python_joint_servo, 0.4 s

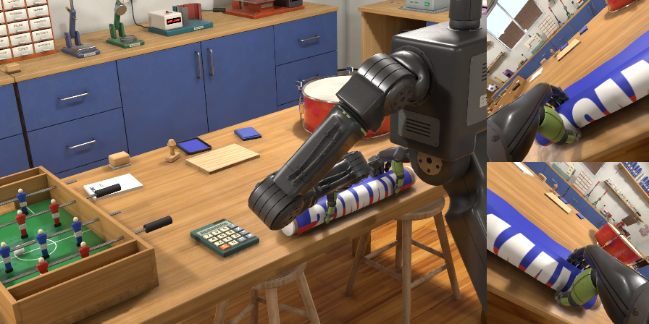R joints 21 43 -79 128 -20 -82 85, 331 -118 36, 21 1 -98, 98 0 21, 59, tips 15 8 124, 21 83 125, 4 83 125, -13 84 122, -27 83 110. L joints 22 45 -79 129 -20 -82 85, 338 135 37, 21 2 -98, -98 -1 -21, 59, tips 15 -9 124, 21 -83 126, 4 -83 126, -12 -83 122, -27 -83 110. Torso joints 456. Base. Camera -843 1207 851, 75 -54 -39, -60 -79 -6
right.servo_j([0.363, 0.753, -1.379, 2.242, -0.357, -1.428, 1.475])
right.gripper.move(0.059)
right.move_thumb(0.015, 0.008, 0.124)
right.move_index(0.021, 0.083, 0.125)
right.move_middle(0.004, 0.083, 0.125)
right.move_ring(-0.013, 0.084, 0.122)
right.move_little(-0.027, 0.083, 0.110)
left.servo_j([0.389, 0.792, -1.385, 2.245, -0.343, -1.427, 1.489])
left.gripper.move(0.059)
left.move_thumb(0.015, -0.009, 0.124)
left.move_index(0.021, -0.083, 0.126)
left.move_middle(0.004, -0.083, 0.126)
left.move_ring(-0.012, -0.083, 0.122)
left.move_little(-0.027, -0.083, 0.110)
torso.move(0.456)
base.move(0.000, 0.000, 0.000)

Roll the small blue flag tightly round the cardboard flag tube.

right.servo_j([0.435, 0.734, -1.300, 2.223, -0.038, -1.455, 1.377])
right.gripper.move(0.068)
right.move_thumb(0.015, 0.005, 0.124)
right.move_index(0.021, 0.088, 0.125)
right.move_middle(0.004, 0.088, 0.125)
right.move_ring(-0.013, 0.088, 0.122)
right.move_little(-0.028, 0.090, 0.109)
left.servo_j([0.459, 0.778, -1.312, 2.224, -0.028, -1.444, 1.392])
left.gripper.move(0.068)
left.move_thumb(0.015, -0.007, 0.124)
left.move_index(0.022, -0.088, 0.125)
left.move_middle(0.004, -0.089, 0.126)
left.move_ring(-0.012, -0.088, 0.122)
left.move_little(-0.027, -0.088, 0.109)
